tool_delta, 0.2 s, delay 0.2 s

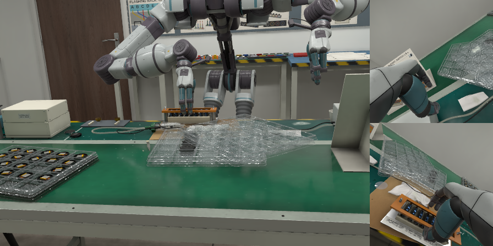R -5 370 1539, 2 100 -1, -19 -1 -98, 62, tips 21 17 153, 34 99 155, 9 99 154. L 440 233 1311, 0 100 -1, 18 1 98, 30, tips 22 -23 153, 22 -93 155, 9 -54 92. Base. Camera 441, -2 27 96, 100 6 0

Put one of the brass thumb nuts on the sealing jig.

R461496462500500478492t500508500i500496500m500497500 L500500500500500500501t500500500i500500500m500500500 B500500500
